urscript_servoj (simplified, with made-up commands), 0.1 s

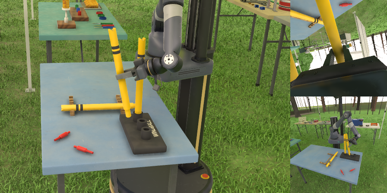R joints -60 55 90 116 -81 -36, 428 238 282, 63 -68 -38, 73 69 -3, 29. Torso joints 574. Base. Camera 1207 1600 863, -51 -77 -39, -84 53 6
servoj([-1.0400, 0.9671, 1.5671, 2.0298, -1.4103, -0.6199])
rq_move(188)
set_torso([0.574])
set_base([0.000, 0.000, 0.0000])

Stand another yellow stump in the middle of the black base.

servoj([-1.1666, 1.0229, 1.5624, 2.0671, -1.5604, -0.5231])
rq_move(255)
set_base([0.000, 0.000, -0.0002])
